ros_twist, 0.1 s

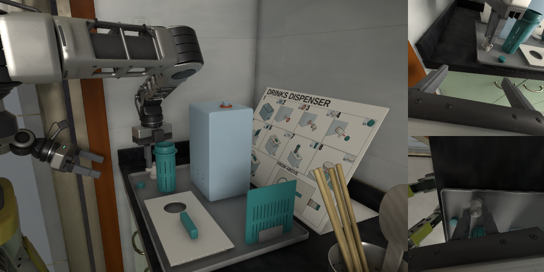R 409 63 883, 0 0 -100, 100 3 0, 24. L 263 151 880, 83 -32 -45, -36 -93 0, 110. Base. Camera 59 -656 1205, 58 76 -29, 80 -60 -1

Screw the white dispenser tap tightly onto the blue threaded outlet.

right_twist: {linear: {x: -0.001, y: -0.006, z: 0.065}, angular: {x: 0.00, y: 0.00, z: 0.00}}
right_gripper: {position: 0.000}
left_twist: {linear: {x: 0.000, y: 0.000, z: 0.000}, angular: {x: 0.00, y: 0.00, z: 0.00}}
left_gripper: {position: 0.110}
cmd_vel: {linear: {x: 0.000, y: 0.000}, angular: {z: 0.00}}
